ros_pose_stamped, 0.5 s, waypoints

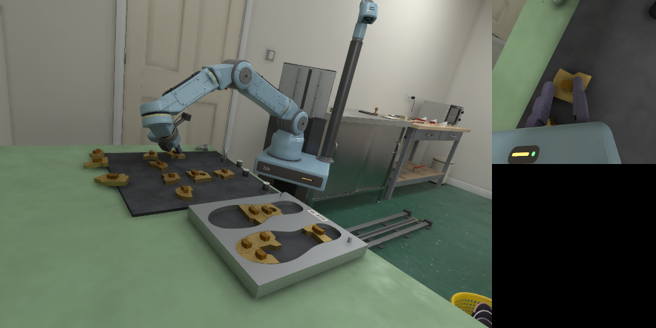R 510 -310 37, -72 1 -70, 1 100 0, 31. Camera 1356 172 336, -92 -25 -31, -31 94 17
pose: {position: {x: 0.5102, y: -0.3101, z: 0.0373}, orientation: {x: -0.006, y: -0.921, z: -0.005, w: 0.390}}
gripper: {position: 0.0310}

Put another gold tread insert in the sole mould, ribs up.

pose: {position: {x: 0.5100, y: -0.3105, z: 0.0371}, orientation: {x: -0.006, y: -0.921, z: -0.005, w: 0.390}}
gripper: {position: 0.0000}
